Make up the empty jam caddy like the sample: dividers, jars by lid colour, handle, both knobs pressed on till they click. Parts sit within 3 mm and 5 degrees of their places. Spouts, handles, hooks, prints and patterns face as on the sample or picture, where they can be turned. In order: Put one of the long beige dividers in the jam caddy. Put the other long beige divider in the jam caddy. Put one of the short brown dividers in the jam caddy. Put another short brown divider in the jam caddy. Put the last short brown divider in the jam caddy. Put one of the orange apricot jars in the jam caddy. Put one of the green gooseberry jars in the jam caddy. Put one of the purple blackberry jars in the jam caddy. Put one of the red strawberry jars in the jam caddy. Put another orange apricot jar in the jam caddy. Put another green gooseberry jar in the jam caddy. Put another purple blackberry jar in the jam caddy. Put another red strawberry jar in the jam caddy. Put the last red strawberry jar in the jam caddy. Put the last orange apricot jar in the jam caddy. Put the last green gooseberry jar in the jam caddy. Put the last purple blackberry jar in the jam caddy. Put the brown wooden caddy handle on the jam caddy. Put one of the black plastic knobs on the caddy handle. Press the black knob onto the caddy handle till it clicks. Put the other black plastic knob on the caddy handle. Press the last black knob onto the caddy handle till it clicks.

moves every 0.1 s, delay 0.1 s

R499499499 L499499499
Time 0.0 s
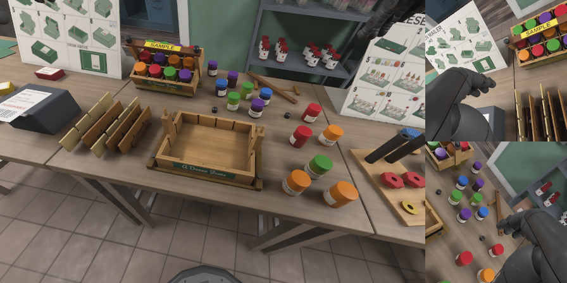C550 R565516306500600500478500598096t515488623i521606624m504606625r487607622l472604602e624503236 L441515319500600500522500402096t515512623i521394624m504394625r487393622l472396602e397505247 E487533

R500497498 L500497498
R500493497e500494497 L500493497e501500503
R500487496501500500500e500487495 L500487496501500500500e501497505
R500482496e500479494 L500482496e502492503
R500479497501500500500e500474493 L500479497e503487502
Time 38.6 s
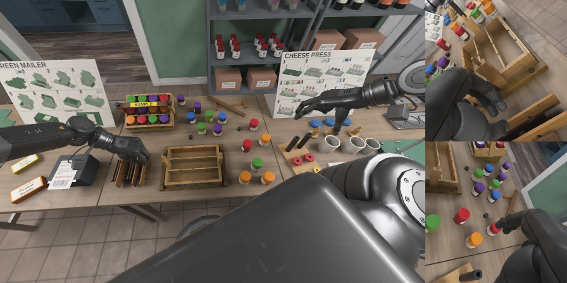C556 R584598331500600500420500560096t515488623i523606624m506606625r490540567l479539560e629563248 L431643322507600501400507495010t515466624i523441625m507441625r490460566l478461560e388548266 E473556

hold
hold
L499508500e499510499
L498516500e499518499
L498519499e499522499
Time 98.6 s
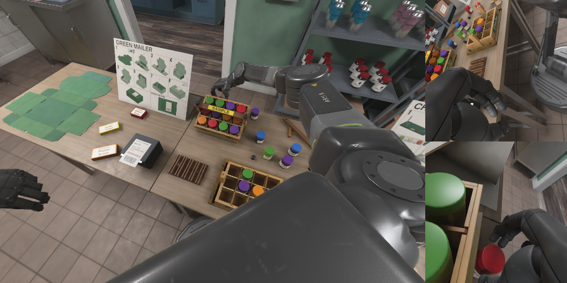C556 R513647417498600501420497560047t515516625i524578626m506578626r490540566l479539560e565569339 L392604273500600500401500488010t515466625i524440625m506441625r490460566l479461559e369543198 E473556

hold
hold
Rt500505500i500494500m500494500
hold
Rt500505500i500494500m500494500
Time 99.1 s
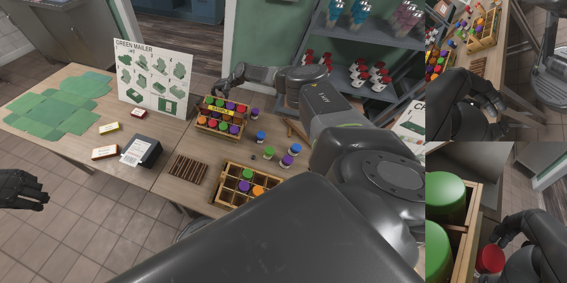C556 R513647417498600502420497560042t515518625i524575626m506575626r490540566l479539560e565570339 L392604273500600500401500488010t515466625i524440625m506441625r490460566l479461559e369543198 E473556

Rt500505500i500494500m500494500
Rt500500499i500499500m500494500
Rt500504499i499497499m500497499
Rt501512498i499495499m500496498r500501498l500500498
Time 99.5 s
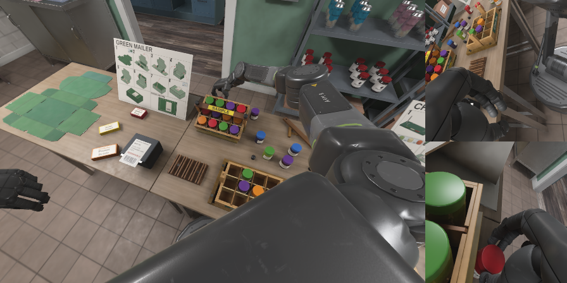C556 R513647417498600502420497560037t515519625i524571626m506570626r490540566l479539560e565570339 L392604273500600500401500488010t515466625i524440625m506441625r490460566l479461559e369543198 E473556

Rt502520496i499492498m500494497r500500497
R500491500m500493497l501500497
R500479500500501500500t501519496i499490498m500491497r500500497
R500463500500503500500r500500497l501500498e512472503
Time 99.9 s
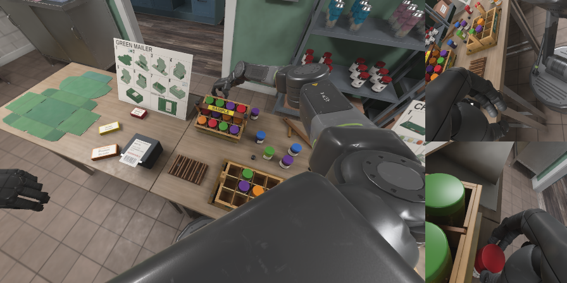C556 R513644417498600501420498560034t515522624i524571625m506570625r490540563l479539557e566567339 L392604273500600500401500488010t515466625i524440625m506441625r490460566l479461559e369543198 E473556

R501450499500506500500l500500498e517459501
R501442498500510500500r500500497l500500498e517453500
R501438497500515500500e515450497 Le500499501
R499442491500518500500r500501497l500501498e513448494
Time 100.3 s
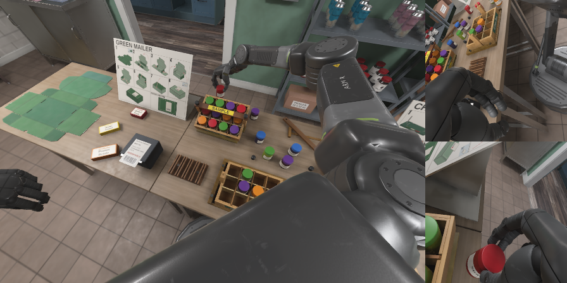C556 R513626417498600502427497568034t515521624i524570626m506570625r490540560l479540555e572554340 L392604273500600500401500488010t515466625i524440625m506441625r490460566l479461559e369543198 E473556

R499447480500519500500e514447490
R499457467499519500500e520458486
R498470457499519501500r499501498l500501498e526477485
R497481451500519500500e526493487
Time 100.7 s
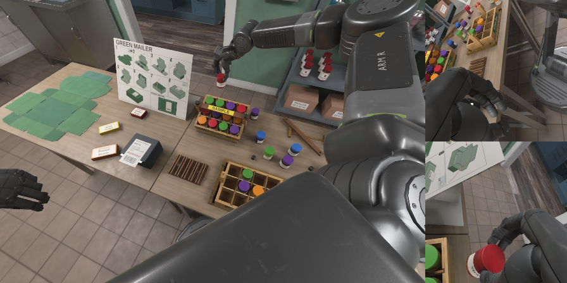C556 R513606408499600502447498585034t515521624i524570626m506570625r491541558l479541553e579534336 L392604273500600500401500488010t515466625i524440625m506441625r490460566l479461559e369542198 E473556

R496488446500520500500e524506490
R496493443500521500500r500502499l500501499e517512494
R496496441500521501500e509510497
R496498440500521500500e501501500
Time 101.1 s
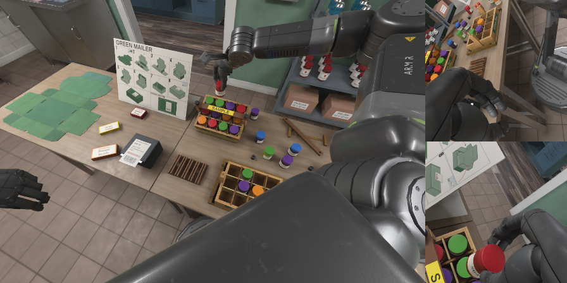C556 R511603386500600503473497596034t515521624i524570626m506570625r490542556l478542551e588534331 L392604273500600500401500488010t515466625i524440625m506441625r490460566l479461559e369542198 E473556

R496498439499521500500e491496504
R495499439499521500500e482493508
R495500439499521500500e474493511
R496500439499521499500e466492513
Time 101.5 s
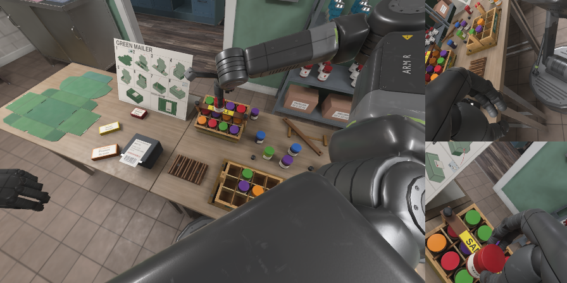C556 R508602359499600504505496600034t515521624i524570626m506570625r490543556l478542551e584533334 L392604273500600500401500488010t515466625i524440625m506441625r490460566l479461559e369542199 E473556

R496501439498521499500e456487513
R496503440498520499500e449490513
R497510443499519499500e446499514
R498518449499517499500e446510513
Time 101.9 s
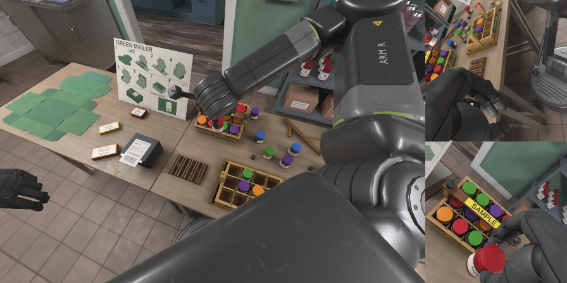C556 R507603337500600503530497595034t515521624i524570626m506570625r490543556l478542551e571530338 L392604273500600500401500488010t515466625i524440625m506441625r490460566l479461559e369542199 E473556

R499523466499512500500e457516508
R499522482499508500500
R501514493
hold
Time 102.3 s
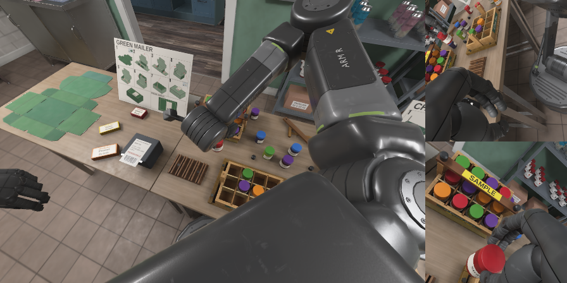C556 R506612325501600503544497590034t515521624i524570626m506570625r490543556l478542551e554534342 L392604273500600500401500488010t515466625i524440625m506441625r490460566l479461559e369542199 E473556

hold
R501499500499500500500
hold
hold
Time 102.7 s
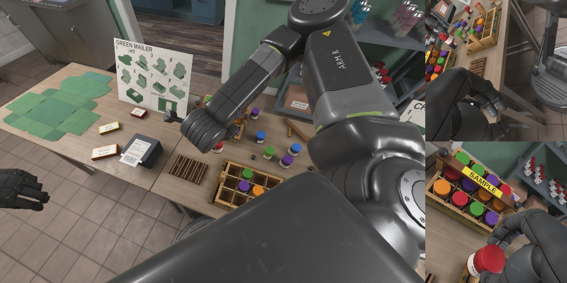C556 R506612325501600502545498589034t515521624i524570626m506570625r490543556l478542551e553536342 L392604273500600500401500488010t515466625i524440625m506441625r490460566l479461559e369542199 E473556

B498502494
B491508480
B484516462
B478523448
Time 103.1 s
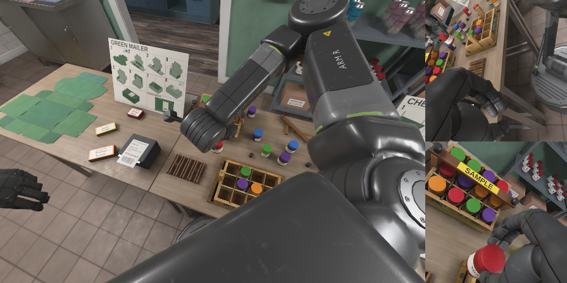C556 R506613324501600501545498589034t515521624i524570626m506570625r490543556l478542551e553535340 L392604272500600500401500488010t515466625i524440625m506441625r490460566l479461559e369542196 E473556

R499497494 B476525443
B476524444
B481519455
B488512471
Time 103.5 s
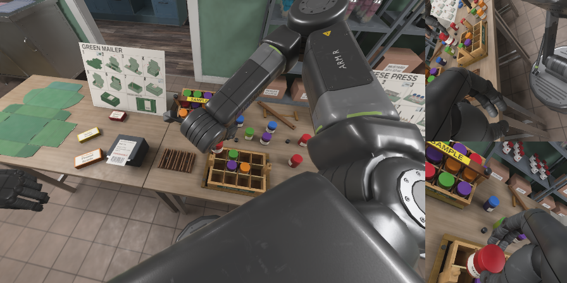C556 R506612326501600502544497590034t515521624i524570626m506570625r490543556l478542551e552536346 L392604273500600501401500488010t515466625i524440625m506441625r490460566l479461559e370542199 E473556

hold
hold
hold
hold
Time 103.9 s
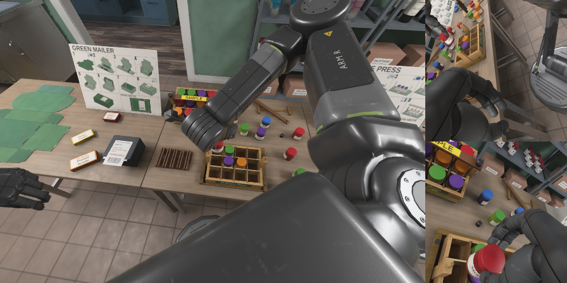C556 R507613325501600502545498589034t515521624i524570626m506570625r490543556l478542551e554536341 L392604273500600500401500488010t515466625i524440625m506441625r490460566l479461559e369542198 E473556

hold
hold
hold
hold
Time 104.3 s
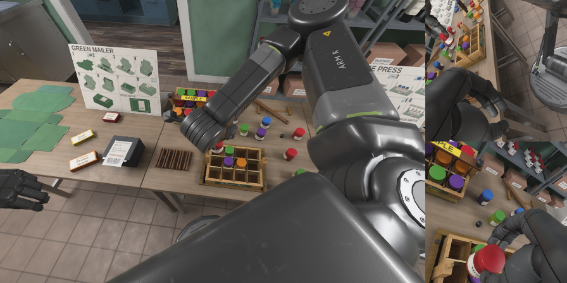C556 R506612325501600502545497590034t515521624i524570626m506570625r490543556l478542551e553536342 L392604273500600500401500488010t515466625i524440625m506441625r490460566l479461559e369542199 E473556

hold
R503509501
R503519501
R503530500500499500500
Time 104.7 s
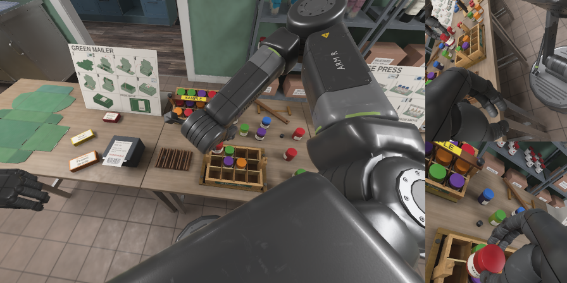C556 R506615325501600502545498590034t515521624i524570626m506570625r490543556l478542551e553537342 L392604273500600500401500488010t515466625i524440625m506441625r490460566l479461559e369542199 E473556

R503535500500499501500
R502532500500499501500e494520502
R502523500
R501512500
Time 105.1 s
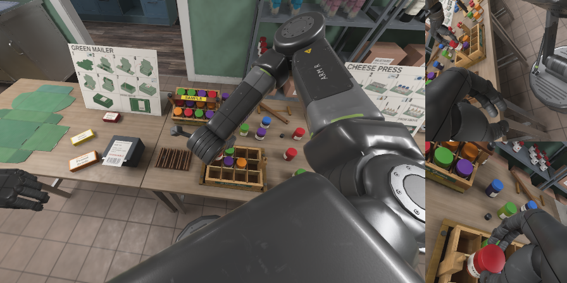C556 R507628326501600502543498590034t515521624i524570626m506570625r490543556l478542551e551545343 L392604273500600500401500488010t515466625i524440625m506441625r490460566l479461559e369542198 E473556

hold
hold
hold
R500505499
R499512499500499501500
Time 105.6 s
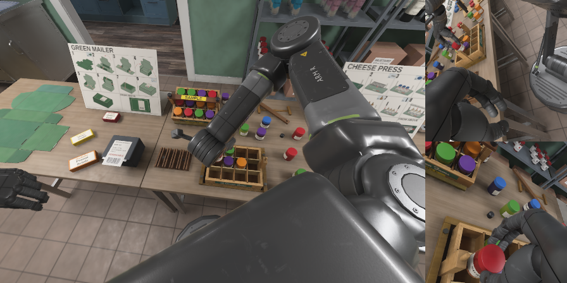C556 R507630326500600502543498590034t515521624i524570626m506570625r490543556l478542551e550547343 L392604273500600500401500488010t515466625i524440625m506441625r490460566l479461559e369542199 E473556

R499519499
R500523499e497522499
R501524499e500527498
R502522500e503524498
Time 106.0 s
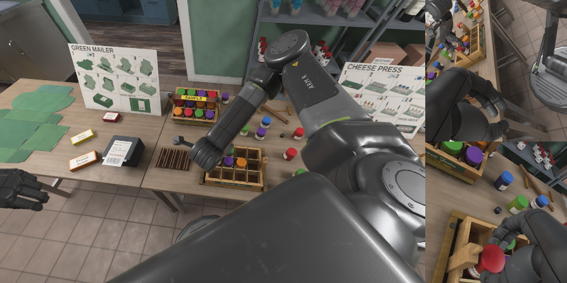C556 R506639325500600502543498590034t515521624i524570626m506570625r490543556l478542551e549553343 L392604273500600500401500488010t515466625i524440625m506441625r490460566l479461559e369542199 E473556

R502518500e502519498
R502512500e502514498
R501505500e503508499
hold
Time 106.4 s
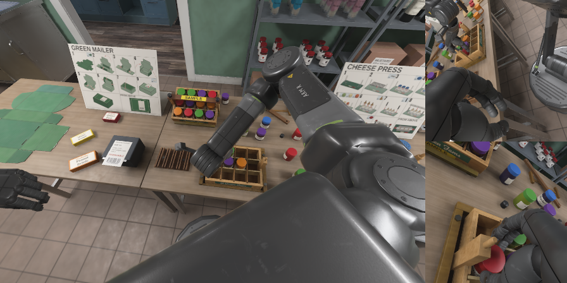C556 R506646325500600502543498590034t515521624i524570626m506570625r490543556l478542551e549562343 L392604273500600500401500488010t515466625i524440625m506441625r490460566l479461559e369542199 E473556

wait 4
R502499499
hold
R502500500
hold
hold
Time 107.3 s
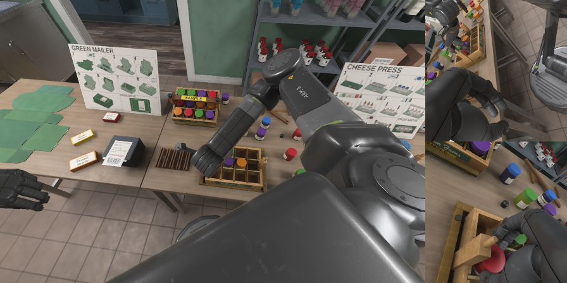C556 R506646325500600502543498590034t515521624i524570626m506570625r490543556l478542551e550563343 L392604273500600500401500488010t515466625i524440625m506441625r490460566l479461559e369542199 E473556

hold
Rt500509498i499495499m500496499
Rt501500500i500499500m500499500
Rt500499500i500501500m500501500
Rt500499500i500502500m500502500
Rt500499500i500503500m500503500
Rt500498500i500503500m500503500
Rt500495500i500506500m500505500r500498504l501498502
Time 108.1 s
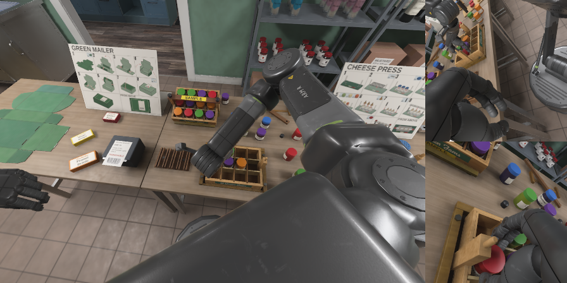C556 R506646325500600502543498590039t515519625i524573626m506573626r490543556l478542551e550563343 L392604273500600500401500488010t515466625i524440625m506441625r490460566l479461559e369542199 E473556

Rt500497500i500504500r500499503l500499503
Rt500499500i499503500r500498507l501498506
Rr500500504l500499503
R502493500r500499503
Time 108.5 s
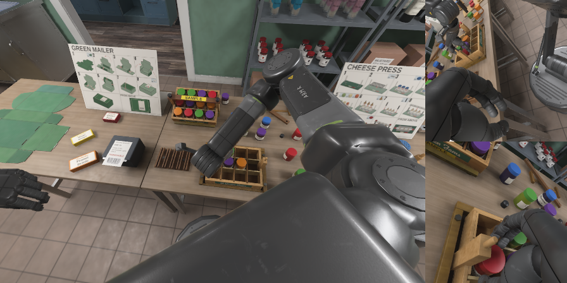C556 R506646325500600502543498590047t515516625i524578626m506577626r490541562l478540556e550563343 L392604273500600500401500488010t515466625i524440625m506441625r490460566l479461559e369542199 E473556

R504482501r500500502l501499503
R516478505500499500500r500500502l501499503
R535484512500497500500r500500502
R551492517500495500500r500500502l500500502e574494488
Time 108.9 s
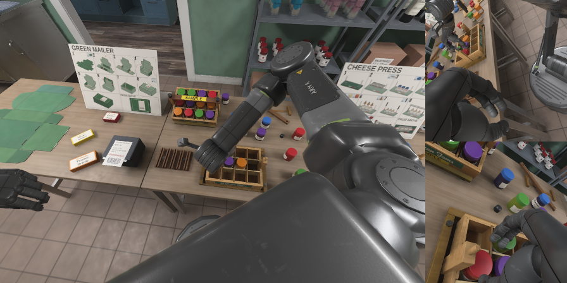C556 R511640327500600502542498591046t515516625i523578626m506577626r490541564l479539558e555559343 L392604273500600500401500488010t515466625i524440625m506441625r490460566l479461559e370542199 E473556

R556497518500493500500e590505475
R557499518500491500500e594506461
R557500519500490500500e593502447
R558499518501490500500r500499501e586495436
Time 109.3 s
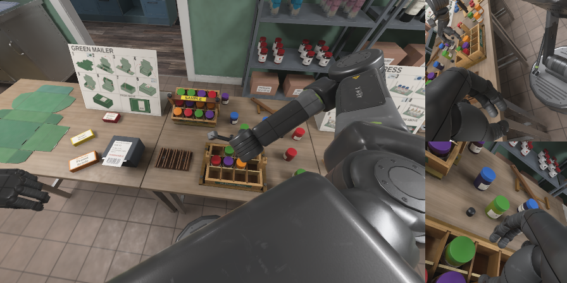C556 R532639334500600501532499595046t515516625i523578626m506577626r490541565l479539560e587558333 L392604273500600500401500488010t515466625i524440625m506441625r490460566l479461559e369542199 E473556

R559499515501489500500e574489428
R558499506501489500500
R558499496501490500500
R555499483500490500500e538480419 Le500501500
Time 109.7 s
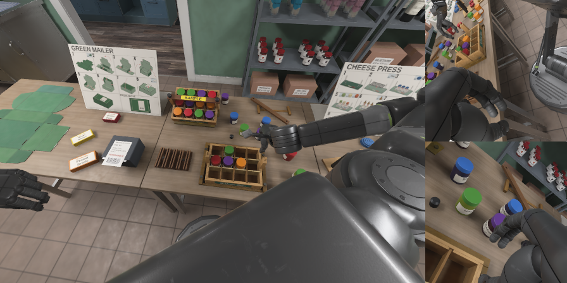C556 R558639338499600502515498599046t515516625i523578626m506577626r490540566l479539560e623553297 L392604273500600500401500488010t515466625i524440625m506441625r490460566l479461559e369542199 E473556

R550500471500489499500e526476421
R543499461500489499500 L499500500
R536499455500490500500
R533499452500490501500
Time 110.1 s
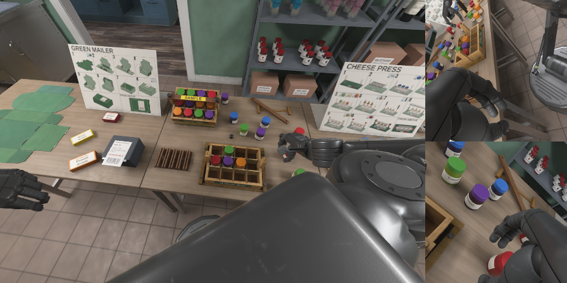C556 R577638323500600502500498600046t515516625i523578626m506577626r490540566l479539560e630542265 L392604273500600500401500488010t515466625i524440625m506441625r490460566l479461559e368543199 E473556

R531500452500490500500
R531500452500490500500
R531500453500491500500
R526500459500493500500
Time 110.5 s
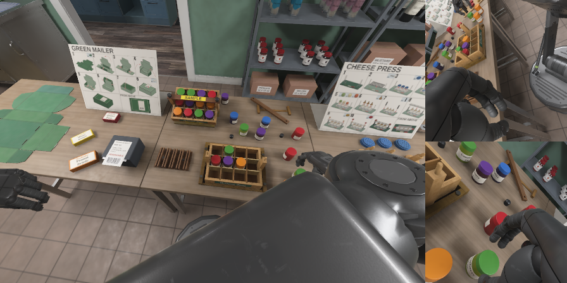C556 R588638306500600503487497599046t515516625i523578626m506577626r490540566l479539560e627534245 L392604273500600500401500488010t515466625i524440625m506441625r490460566l479461559e368543199 E473556

R520500469500495500500e482490460
R512500481e490490483
R506500492e496493496
R501500500499500500500e499498498
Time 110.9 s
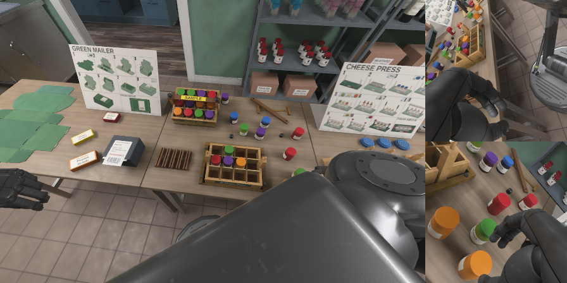C556 R595639294500600503481497598046t515516625i523578626m506577626r490540566l479539560e620529228 L392604273500600500401500488010t515466625i524440625m506441625r490460566l479461559e368543200 E473556

Re500500499
hold
R500499501
hold
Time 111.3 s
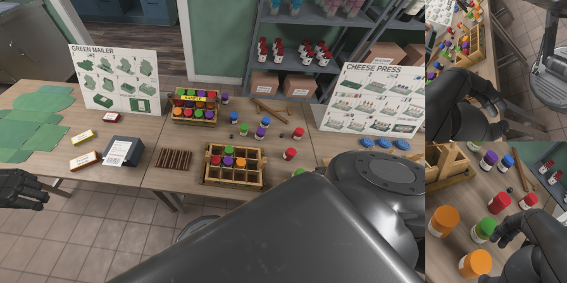C556 R595639294500600503481497598046t515516625i523578626m506577626r490540566l479539560e620529228 L392604273500600500401500488010t515466625i524440625m506441625r490460566l479461559e368543199 E473556

hold
hold
R499500502
hold
hold
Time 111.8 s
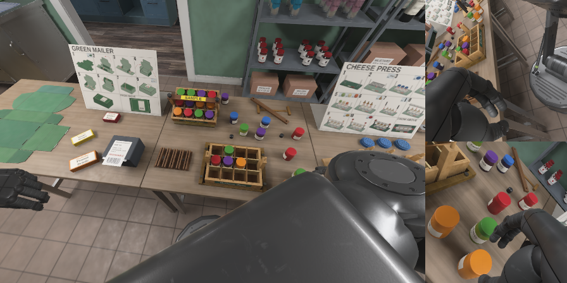C556 R595639294500600503481497598046t515516625i523578626m506577626r490540566l479539560e620529228 L392604273500600500401500488010t515466625i524440625m506441625r490460566l479461559e368543199 E473556

hold
R498509502
R498518502
R499520502500499501500
R500517501
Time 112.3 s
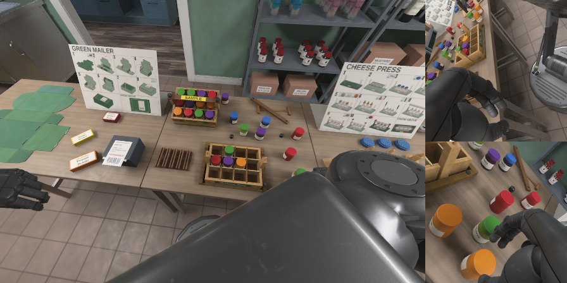C556 R595642295500600503481497598046t515516625i523578626m506577626r490540566l479539560e622533229 L392604273500600500401500488010t515466625i524440625m506441625r490460566l479461559e369543199 E473556

R499510501
hold
R499500500
hold
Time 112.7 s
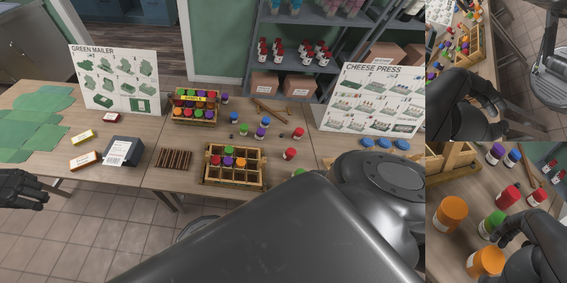C556 R595647295499600503480497598046t515516625i523578626m506577626r490540566l479539560e623538229 L392604273500600500401500488010t515466625i524440625m506441625r490460566l479461559e368543199 E473556

hold
hold
Rt500503500i500497500m500497500
Rt500505500i500494500m500494500
Rt500505500
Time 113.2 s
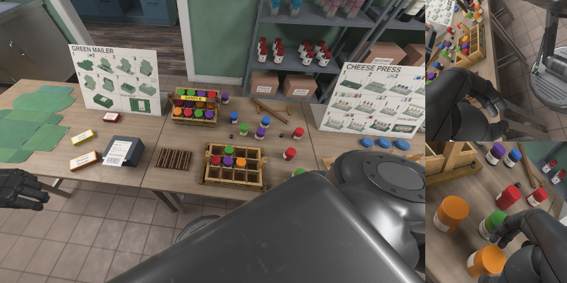C556 R595647294499600503481497598042t515518625i523575626m506575626r490540566l479539560e623538229 L392604273500600500401500488010t515466625i524440625m506441625r490460566l479461559e368543199 E473556

Rt500505500i500494500m500494500
Rt500505500i500494500m500497500
Rt500500499i500497500m500499500
Rt500507498i500497499m500496498r500500499l500500499
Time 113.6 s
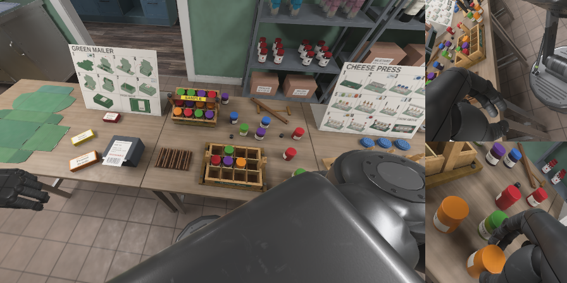C556 R595647295499600503481497598036t515520625i524570626m506571626r490540566l479539560e623538229 L392604273500600500401500488010t515466625i524440625m506441625r490460566l479461559e368543199 E473556

Rt501514497i499495498m500493497r500500497l501500497
R500498501t501517497i499494498m500493497
R500491502r500500497
R499484501500499500500t501516497i499493499m500493498r500500497l501500497
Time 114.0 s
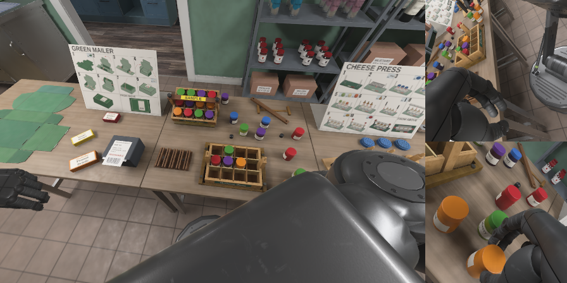C556 R595647295499600503481497598034t515521624i524570625m506571625r490540564l479539557e623538229 L392604273500600500401500488010t515466625i524440625m506441625r490460566l479461559e368543199 E473556

R499482500499494499500r500500497
R500482501500488499500t501517496i499492498m500492497r500500497
R500484501500480500500i499491498m500491497r500500497l500500498
R501485501500473500500l500500498e496491497
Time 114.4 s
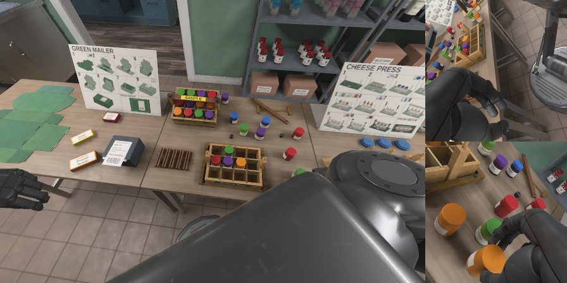C556 R595639295499600502465497594034t515522624i524570625m506571625r491540560l479539554e620530227 L392604273500600500401500488010t515466625i524440625m506441625r490460566l479461559e368543199 E473556

R500485501500468500500r500501497
R500484502500467500500l500501498
R500484501500466500500e503489516
R499485501499466500500e505486526
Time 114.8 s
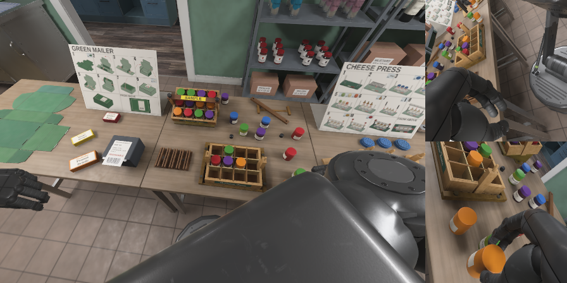C556 R595633295499600502427498568034t515522624i524570625m506571625r491540557l479540552e621526231 L392604273500600500401500488010t515466625i524440625m506441625r490460566l479461559e368543199 E473556

R498485502499466501500r499501499l500501499e506488527 Le500497499
R497485502500467501500e505492525
R496485502500467500500e504495522
R495486503500466500500r500502499l500501500
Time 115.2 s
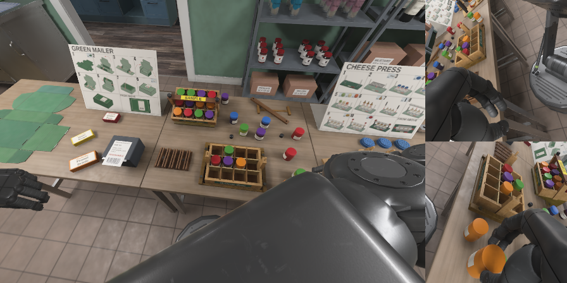C556 R594628295497600501405497532034t515522624i524570625m506571625r490541556l479541551e622523239 L391604273500600500401500488010t515466625i524440625m506441625r490460566l479461559e368542199 E473556

R494487504500467500500
R492487505500467500500
R491488505499467500500e505502525
R490489505499467500500
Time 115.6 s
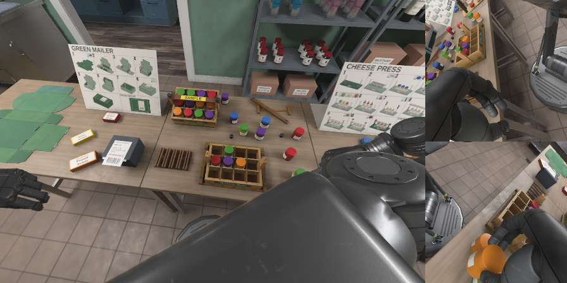C556 R591622296497600499402497479034t515522624i524570625m506571625r490543556l478542551e625522252 L392604273500600500401500488010t515466625i524440625m506441625r490460566l479461559e368542199 E473556

R489490506500467500500
R488491506500467500500
R487492507500467500500
R487493507500467500500e503512528
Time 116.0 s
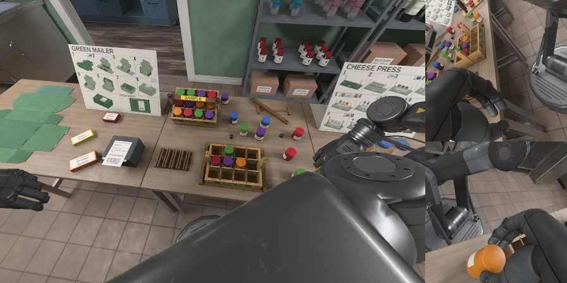C556 R588619298498600498419497441034t515522624i524570625m506571625r490543556l478542551e626523260 L392604273500600500401500488010t515466625i524440625m506441625r490460566l479461559e368542199 E473556

R487494507500467500500e503516527
R487495507500468499500
R487495507500472499500
R486495507499477500500
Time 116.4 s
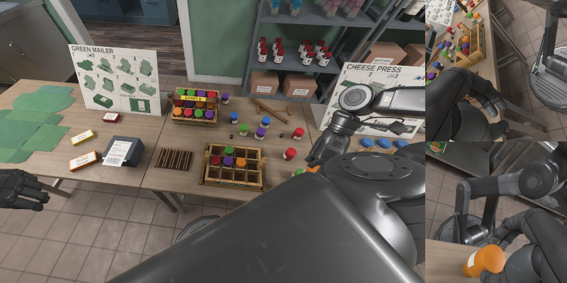C556 R583617301499600498454498411034t515522624i524570625m506571625r490543556l478542551e627528272 L392604273500600500401500488010t515466625i524440625m506441625r490460566l479461559e368542199 E473556

R484496508499486500500
R480497510500494500500
R469497516
R459497521
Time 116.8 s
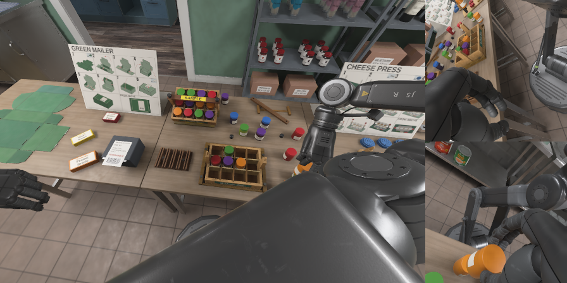C556 R574616305500600497470497405034t515522624i524570625m506571625r490543556l478542551e626536284 L392604273500600500401500488010t515466625i524440625m506441625r490460566l479461559e368542199 E473556

R451498525500500500500
R449499526
R447499527
R451502525
